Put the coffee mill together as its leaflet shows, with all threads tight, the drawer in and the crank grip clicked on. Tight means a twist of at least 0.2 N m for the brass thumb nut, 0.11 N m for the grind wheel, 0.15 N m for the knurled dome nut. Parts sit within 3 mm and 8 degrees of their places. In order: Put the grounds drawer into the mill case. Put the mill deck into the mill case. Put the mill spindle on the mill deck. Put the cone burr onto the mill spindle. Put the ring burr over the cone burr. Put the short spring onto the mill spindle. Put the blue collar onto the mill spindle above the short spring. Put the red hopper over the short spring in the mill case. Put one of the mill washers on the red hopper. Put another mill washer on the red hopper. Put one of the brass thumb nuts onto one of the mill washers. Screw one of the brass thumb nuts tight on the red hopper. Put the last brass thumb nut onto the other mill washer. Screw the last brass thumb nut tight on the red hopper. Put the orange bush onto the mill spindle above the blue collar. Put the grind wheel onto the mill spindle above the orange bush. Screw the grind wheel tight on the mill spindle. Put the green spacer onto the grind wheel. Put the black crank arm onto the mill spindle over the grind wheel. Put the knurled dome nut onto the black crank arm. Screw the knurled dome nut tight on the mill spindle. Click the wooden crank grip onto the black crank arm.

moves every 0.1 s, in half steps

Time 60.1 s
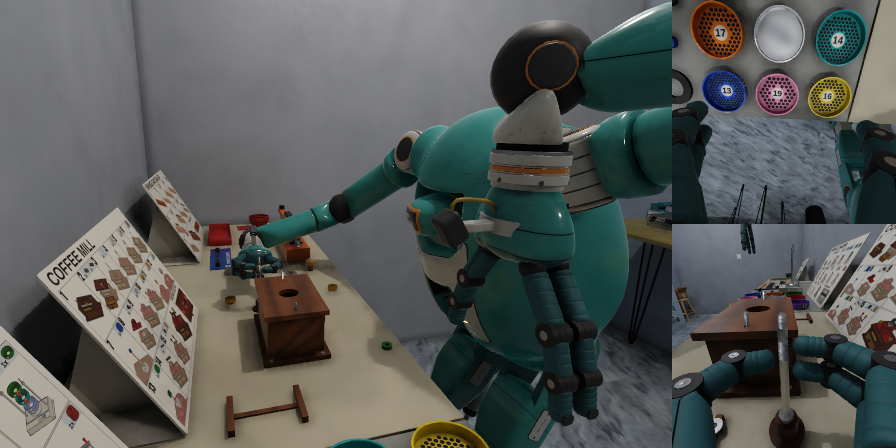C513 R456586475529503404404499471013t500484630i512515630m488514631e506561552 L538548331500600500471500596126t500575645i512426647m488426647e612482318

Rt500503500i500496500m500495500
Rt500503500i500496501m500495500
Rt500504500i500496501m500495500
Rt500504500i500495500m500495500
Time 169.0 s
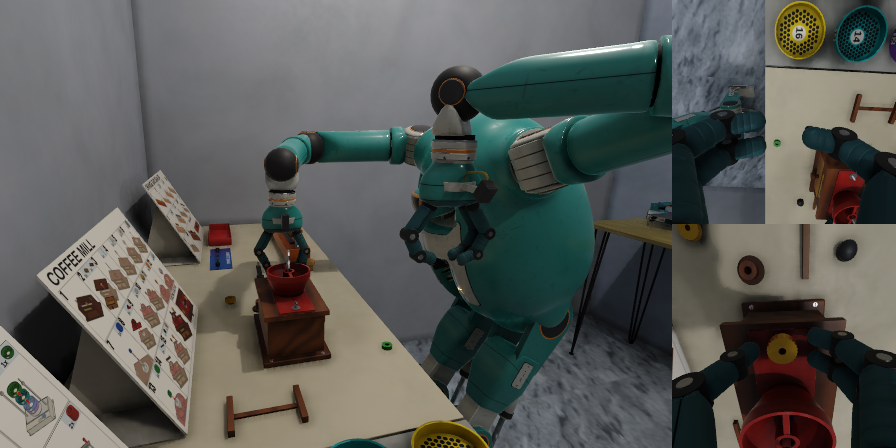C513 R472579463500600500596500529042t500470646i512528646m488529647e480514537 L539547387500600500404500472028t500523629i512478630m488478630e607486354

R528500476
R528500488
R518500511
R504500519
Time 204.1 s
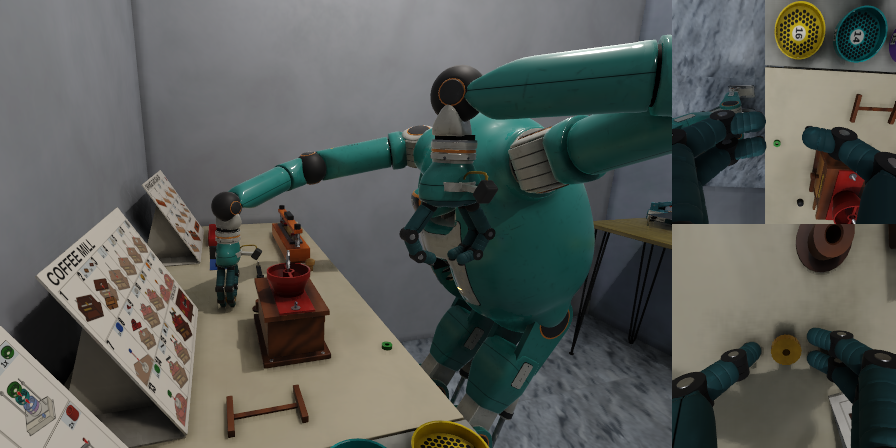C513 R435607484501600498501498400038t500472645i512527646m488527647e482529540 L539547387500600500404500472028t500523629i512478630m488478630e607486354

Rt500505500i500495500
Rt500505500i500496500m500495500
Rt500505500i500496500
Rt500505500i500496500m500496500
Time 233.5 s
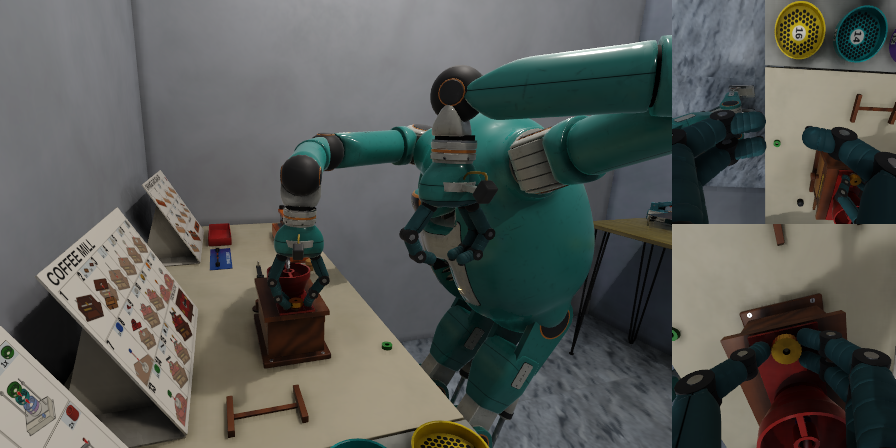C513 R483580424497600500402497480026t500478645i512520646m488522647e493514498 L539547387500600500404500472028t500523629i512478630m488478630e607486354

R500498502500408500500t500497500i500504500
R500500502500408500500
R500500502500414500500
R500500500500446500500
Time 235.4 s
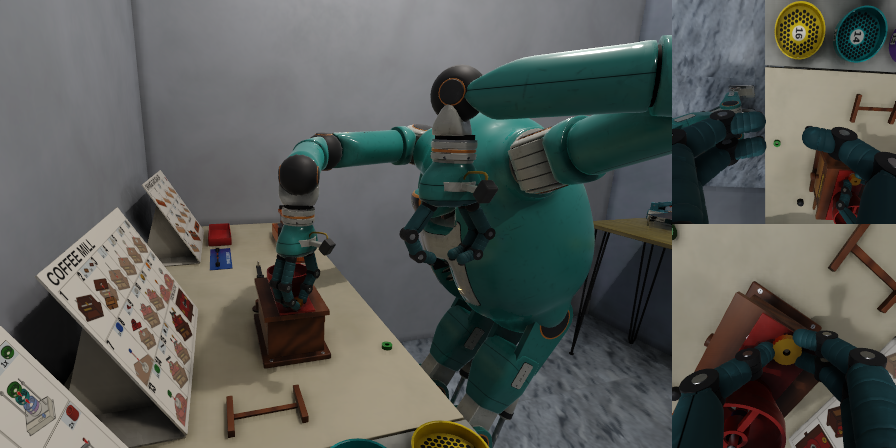C513 R483579424498600497438497422015t500484644i512516646m488516646e492514500 L539547387500600500404500472028t500523629i512478630m488478630e607486354

R500500498500574500500
R500500498500590500500t500523489i500482493m500480491
R500498498500592500500t500526487i500480492m500477490
R500500498500594500500t500528484i500478490m500475488
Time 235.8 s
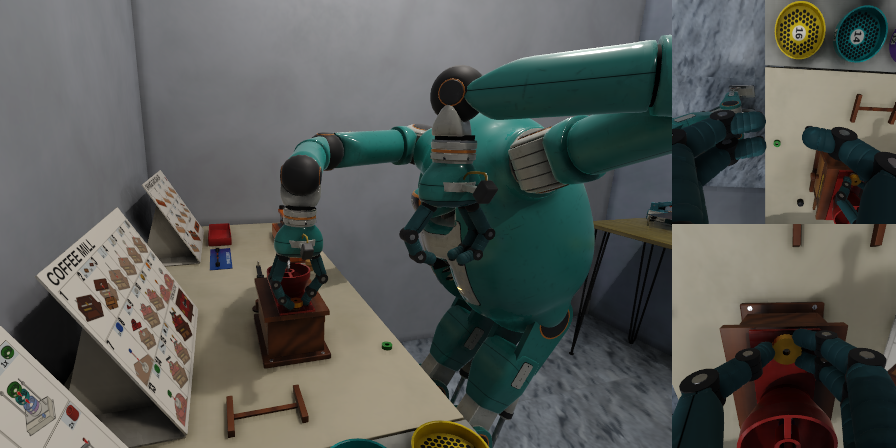C513 R483580424497600500403497476015t500484644i512515646m488516646e493514498 L539547387500600500404500472028t500523629i512478630m488478630e607486354

R500500498500588500500t500530483i500477489m500474487e504496493
R500500500498556500500
R500498500
R500498500500504500500
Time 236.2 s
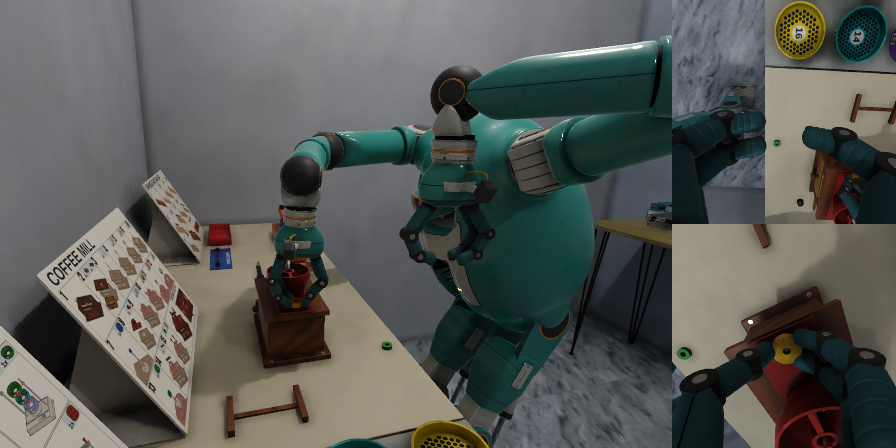C513 R483580424497600500400497508014t500484644i512516646m488515646e493514498 L539547387500600500404500472028t500523629i512478630m488478630e607487354

hold
Rt500523489i500482493m500481492
R500498498500504500500t500508497i500493498m500493498
R500498498500506500500t500499500i500501500m500501500
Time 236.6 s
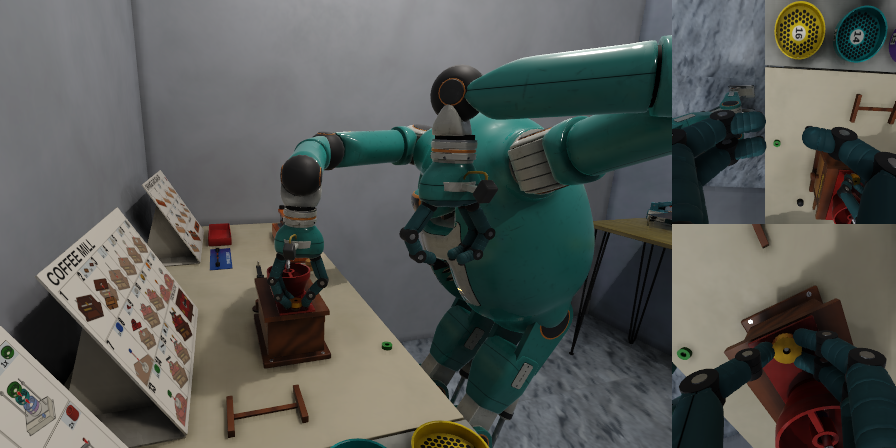C513 R483579424497600501401497509016t500483644i512516646m488516646e494514498 L539547387500600500404500472028t500523629i512478630m488478630e607487354

R500500500500500500500t500498500i500502500m500502500
R500500500500488500500t500497500i500503500m500503500
R500500500500458500500t500497500i500503500m500503500
R500500500500428500500t500495501i500505500m500506500
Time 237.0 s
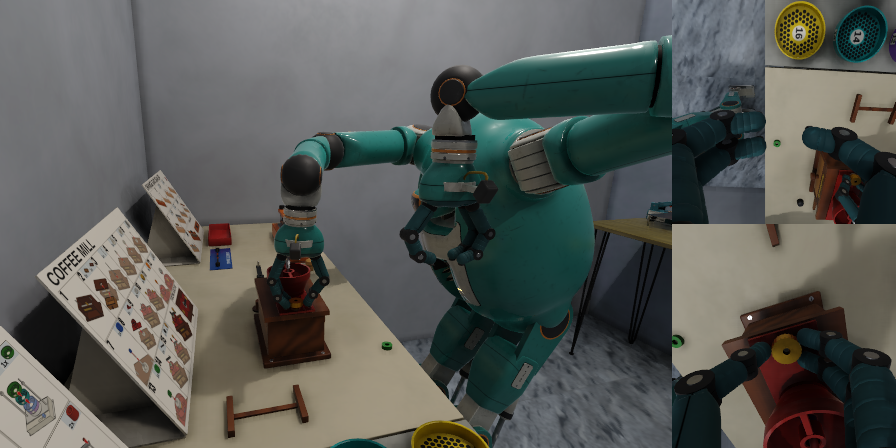C513 R483579424497600500401497488024t500479645i512520646m488520647e493514498 L539547387500600500404500472028t500523629i512478630m488478630e607487354

R500500502500414500500
R499500504500410500500m500503500e496496507
R498500501502408500500t500498500
R498500501501414502500
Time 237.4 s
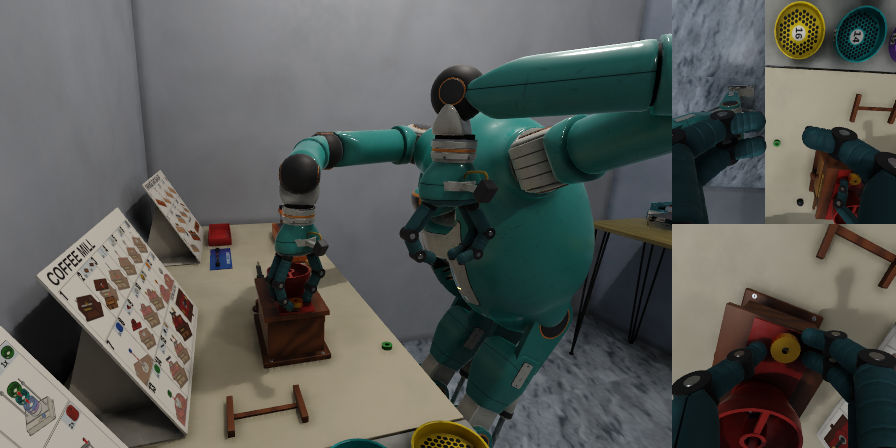C513 R483579424498600498430497428031t500476645i512524646m488524647e493514499 L539547387500600500404500472028t500523629i512478630m488478630e607486354

R500504500500446500500
R500500500500480500500
hold
hold
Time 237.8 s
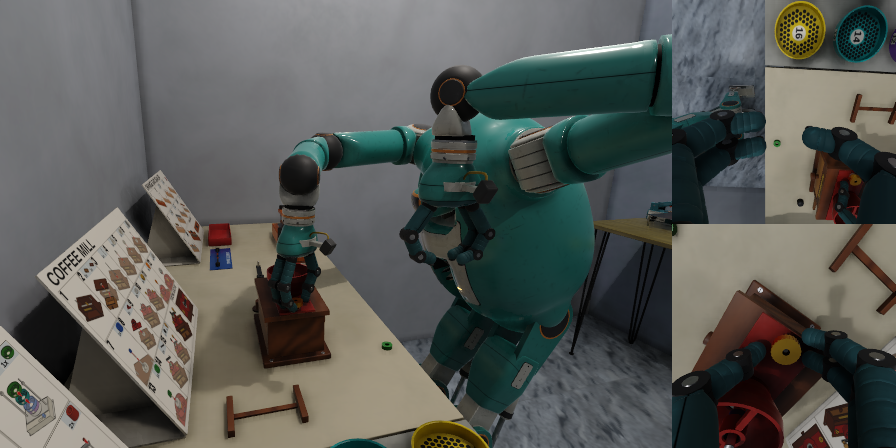C513 R483579424498600498443497418031t500475645i512524646m488524647e492514500 L539547387500600500404500472028t500523629i512478630m488478630e607486354

Rt500504500i500496500m500496500
Rt500505500i500495500m500495500
Rm500495500
Rt500505500i500495500m500495500
Rt500505500i500495500m500495500
Rt500502500i500495500m500499500
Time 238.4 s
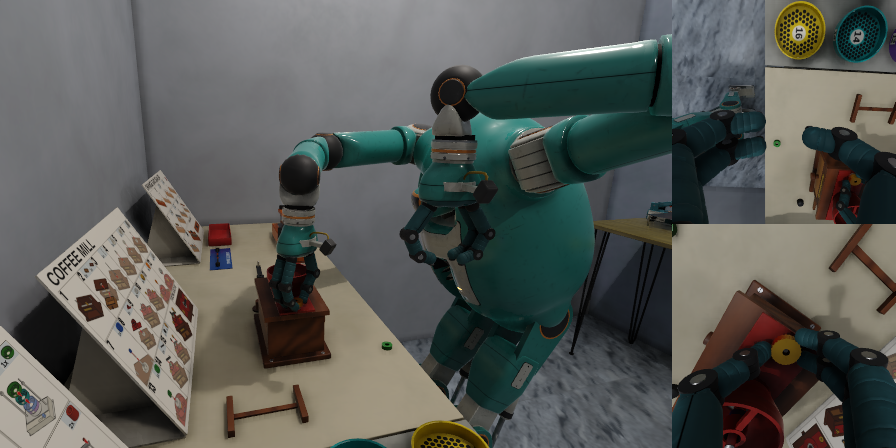C513 R483579424498600498443497418019t500481646i512517647m488518647e493514499 L539547387500600500404500472028t500523629i512478630m488478630e607486354

Ri500499500m500498500
Rt500514495i500491497m500489496
Rt500525488i500482492m500479491
Ri500482492
R500500500500504500500t500525488i500481492m500480492
R500498500500520500500t500525488m500480492
R500498500500536500500t500525487i500480491m500479491
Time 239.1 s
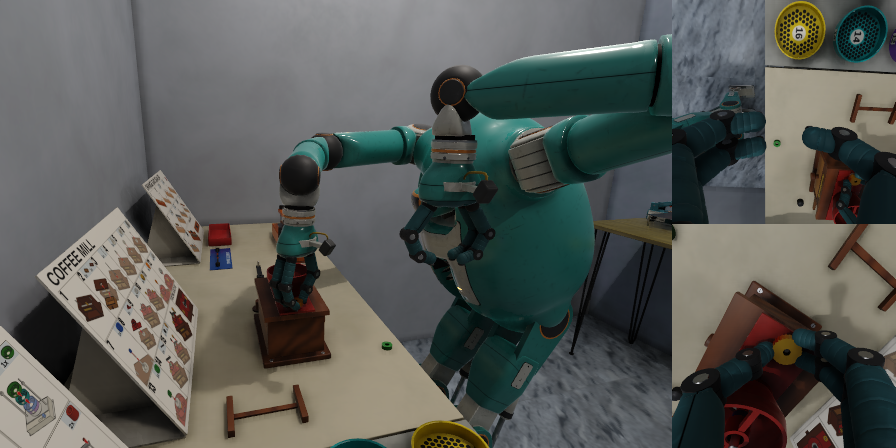C513 R483580424498600498438497422015t500484645i512515646m488516646e493514499 L539547387500600500404500472028t500523629i512478630m488478630e607486354

R500498500498544500500
R500500500498548500500t500523489i500483493m500480492e499494498
R498500501500548500500t500526487i500482492m500476490
R498498501500548500500t500528485i500480491m500473488
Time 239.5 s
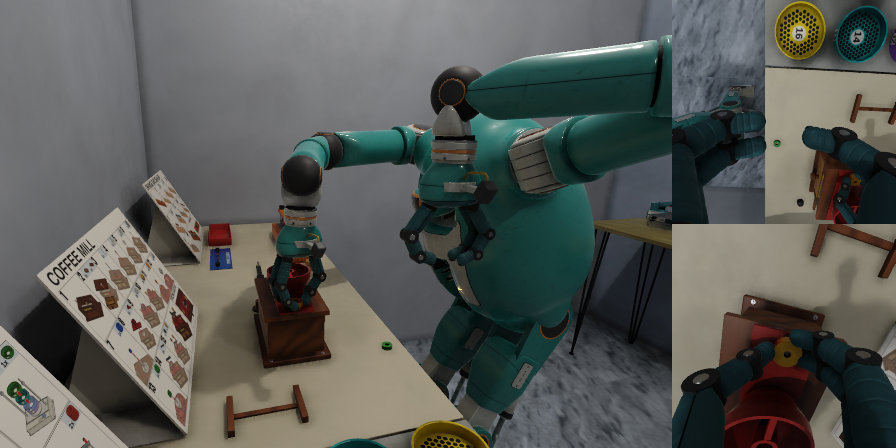C513 R484580423497600498415497447014t500484645i512513646m488518647e493514499 L539547387500600500404500472028t500523629i512478630m488478630e607486354

R497498503500548500500t500531482i500478490m500470486
R495500505500548500500i500482491m500468484
R494500507502548499500i500486492m500467483
R496500509502548499500i500491495m500465483
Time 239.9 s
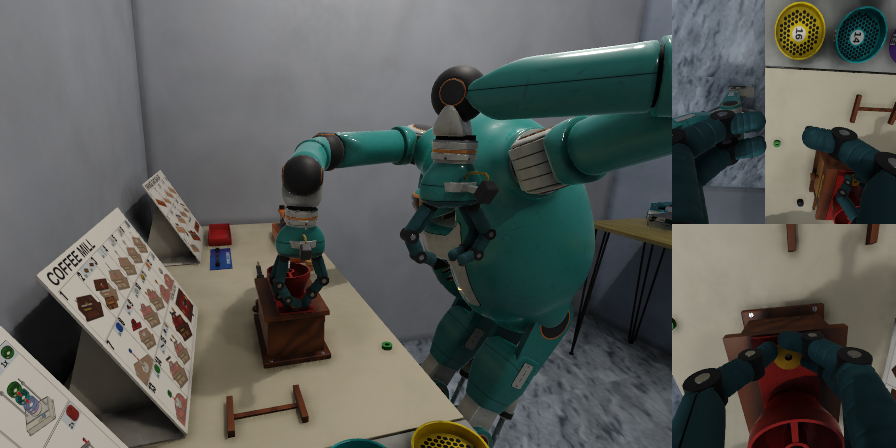C513 R484579422497600499402497479007t500486644i512501641m488521648e494514498 L539547386500600500404500472028t500523629i512478630m488478630e607486354

R494500509502548500500i500499500m500463481
R494500509500546500500e500492502
R494500509500530500500i500503502m500462480e498492501
hold
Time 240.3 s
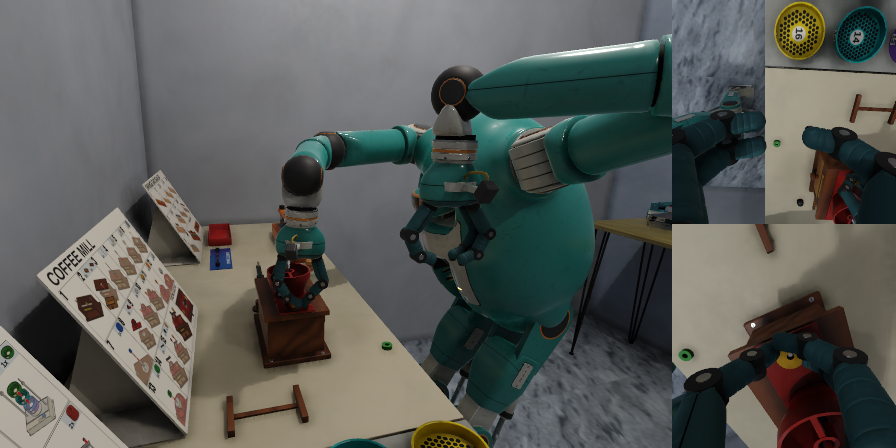C513 R484580422497600499400497508005t500488643i512498640m488521648e494513497 L539547386500600500404500472028t500523629i512478630m488478630e607486354

Ri500505503
Ri500506503m500461479
Rt500521489i500504503m500469486
R495500511502504500500t500507497i500501501m500489497
R493500511502506500500t500499500i500501500m500501500
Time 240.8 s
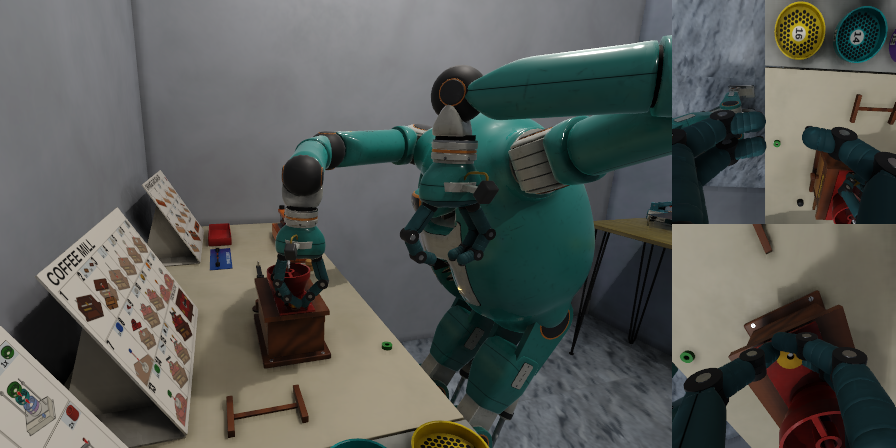C513 R484579422497600499400497509005t500488643i512498640m488522648e494513497 L539547386500600500404500472028t500523629i512478630m488478630e607486354

R493500511502500500500t500498500i500503500m500502500
R495500511502486500500t500497500i500505501m500503500
R495500511502456500500t500497500i500506501m500503500
R495500513502426500500t500491501i500522505m500505499
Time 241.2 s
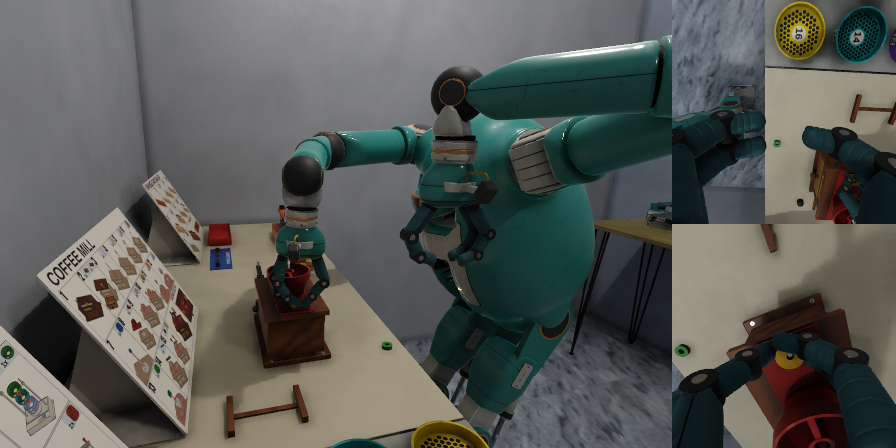C513 R484579422497600499400497495011t500484644i512499639m488525648e494514497 L539547386500600500404500472028t500523629i512478630m488478630e607486354

R495500513502408500500t500491501i500529506m500501498
R491500512501410502500t500494501i500532507m500498499
R487502509501442502500i500533507
Ri500519504
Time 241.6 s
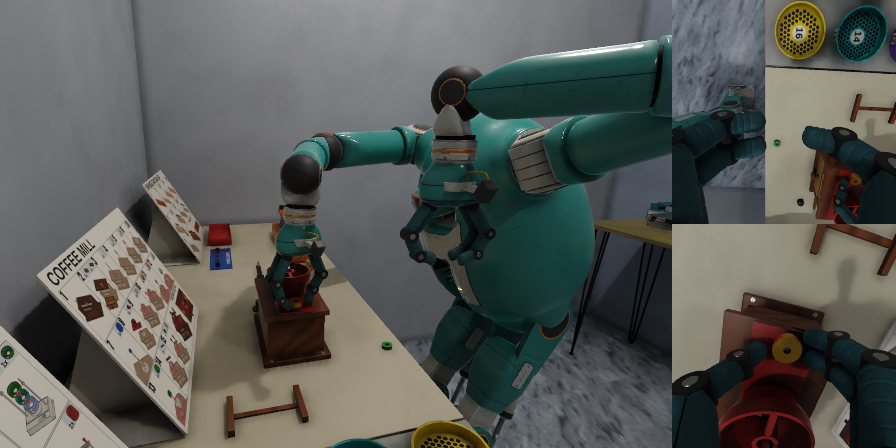C513 R483579424497600498419496442035t500476645i512529646m488525647e492515500 L539547387500600500404500472028t500523629i512478630m488478630e607486354

Ri500498501
Ri500490500m500499500
Ri500489499
hold
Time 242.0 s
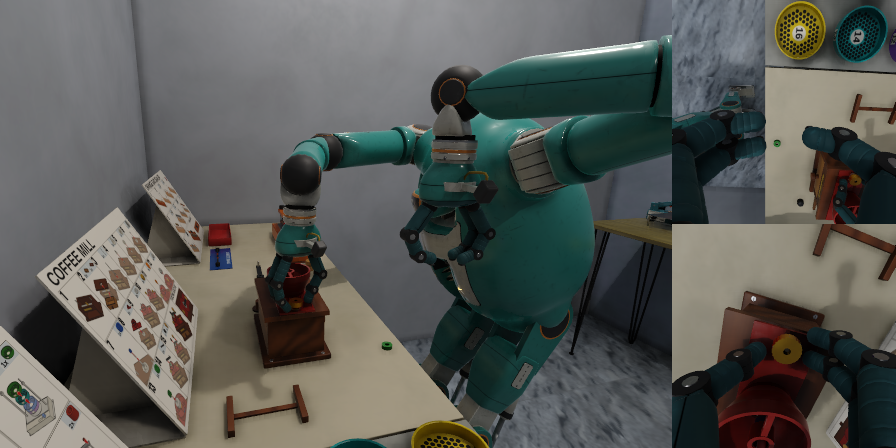C513 R483579424497600498420497440033t500475645i512527647m488524647e492515499 L539547387500600500404500472028t500523629i512478630m488478630e607486354

Rt500504501i500494500m500494500
Ri500494500
Rt500505500i500494500m500494500
Rt500506500i500494500m500494500
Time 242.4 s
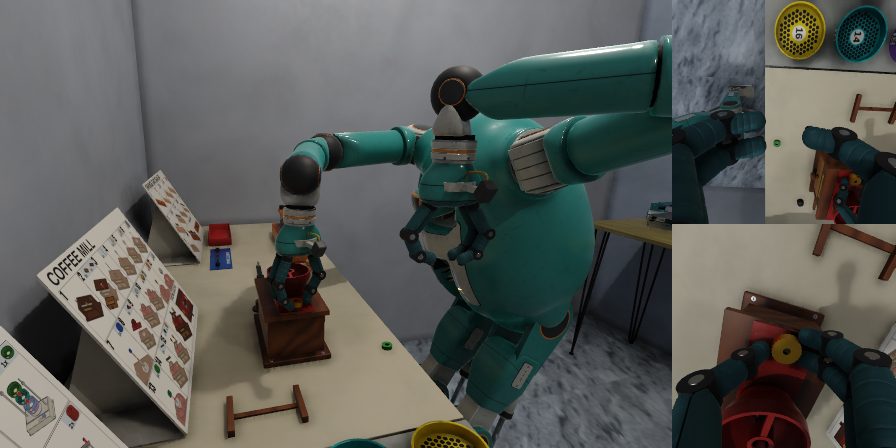C513 R483579424497600498420497440023t500479646i512520647m488519647e492515499 L539547387500600500404500472028t500523629i512478630m488478630e607486354

Rt500506500i500494500m500494500
Rt500503500i500494500m500499500
Rt500512495i500490496m500490496
Rt500524487i500481491m500480491
Rt500527485i500479490m500478490
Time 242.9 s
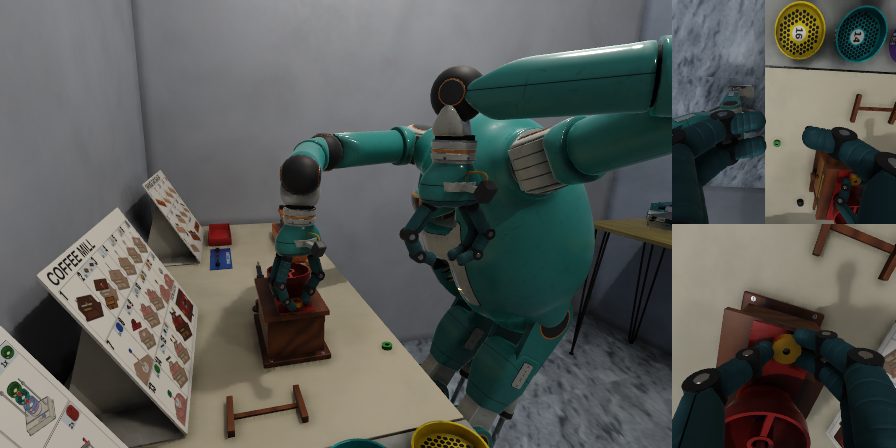C513 R483579424497600498420497440016t500484645i512516647m488516647e492515499 L539547387500600500404500472028t500523629i512478630m488478630e607486354

Rt500523488i500482492m500481492
R500500500500510500500e501492496
R500500498500528500500t500522489
R500500498500540500500
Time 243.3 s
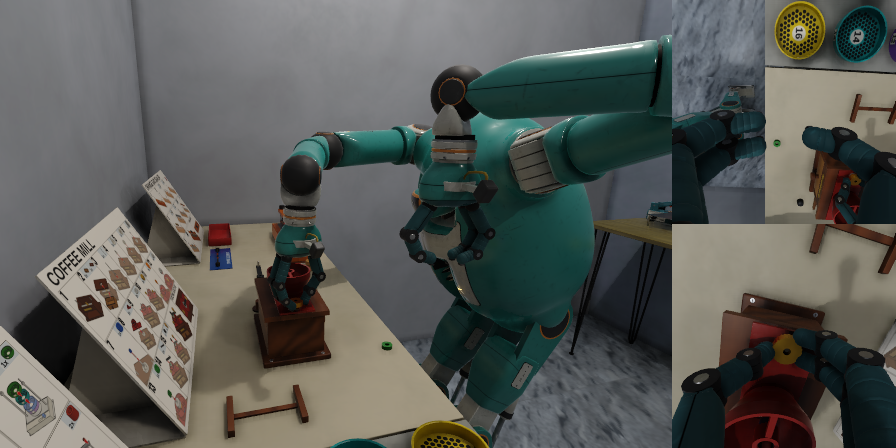C513 R483580424497600498415497448015t500484645i512516646m488516647e493514499 L539547387500600500404500472028t500523629i512478630m488478630e607486354

R500500498500546500500t500525486i500480491m500478490
R500500498500536500500t500528484i500478490m500476489
R498500500500518500500t500531482i500475488m500473487
Ri500477489
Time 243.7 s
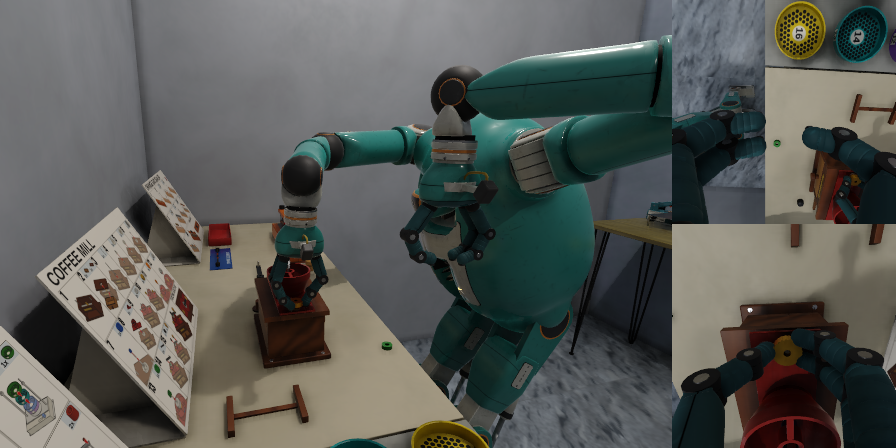C513 R483580423497600499405497470014t500484645i512514646m488517647e493514498 L539547387500600500404500472028t500523629i512478630m488478630e607486354

hold
hold
R498500501500516500500
R498500501500530500500
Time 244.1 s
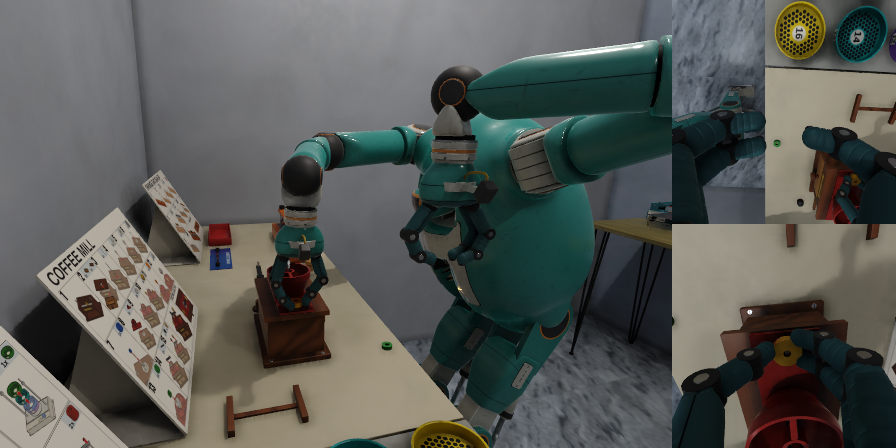C513 R483580423497600499403496478013t500485645i512513646m488517647e493514498 L539547387500600500404500472028t500523629i512478630m488478630e607486354

R498500501500522500500
hold
Ri500480490m500471486
hold
R499500504500504500500
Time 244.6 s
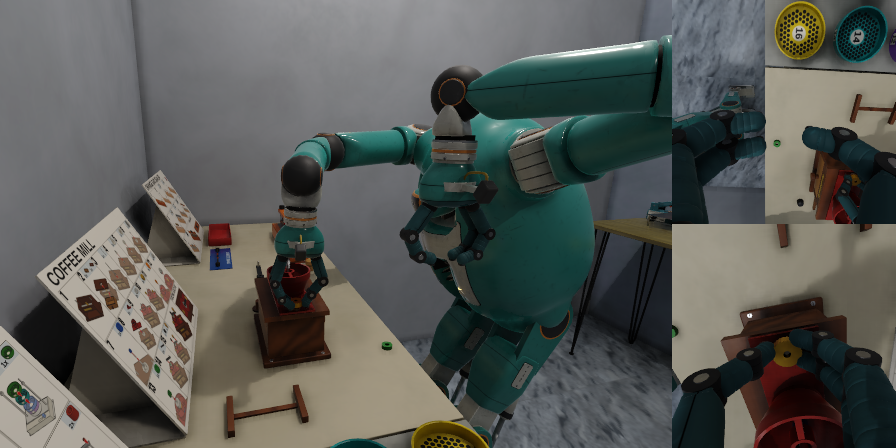C513 R483580423496600500401496484013t500485645i512513645m488517647e494514498 L539547387500600500404500472028t500523629i512478630m488478630e607486354

R499500504500518500500
R499500504500528498500
R499500504500522498500
hold
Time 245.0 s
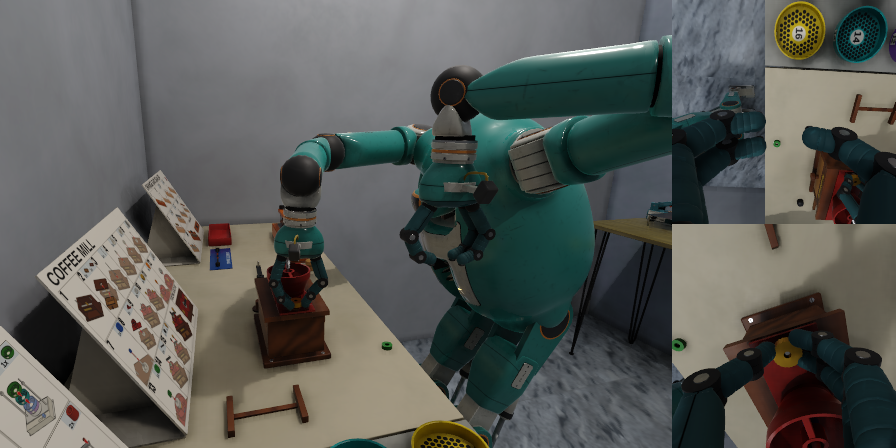C513 R483580423497600500400497497013t500485644i512512645m488518647e494515497 L539547386500600500404500472028t500523629i512478630m488478630e607486354

hold
Rt500523488i500486494m500476490
Rt500508497i500495498m500492497
Rt500499500i500501500m500501500
R499500506t500498500i500502500m500502500
Rt500497500i500503500m500502500
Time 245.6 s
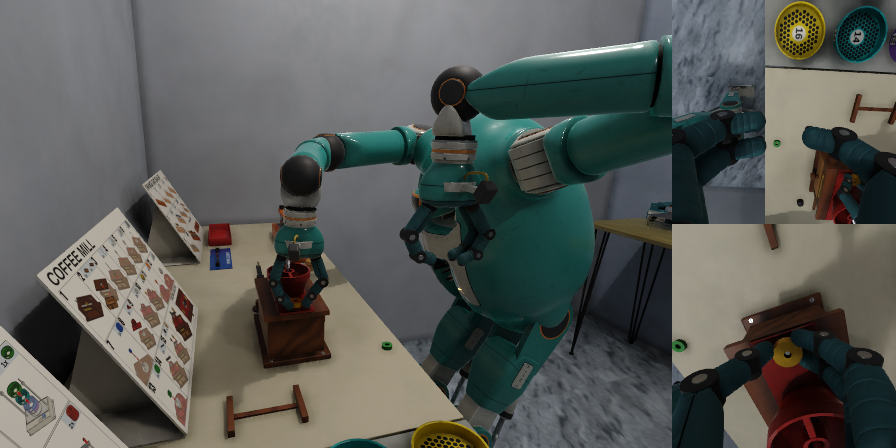C513 R483580423497600500400497498018t500482645i512514646m488521647e494515497 L539547386500600500404500472028t500523629i512478630m488478630e607486354

Rt500497500i500504500m500503500
Rt500490500i500511500m500507500
Rt500490500i500512500
Rt500494500i500509500m500504499
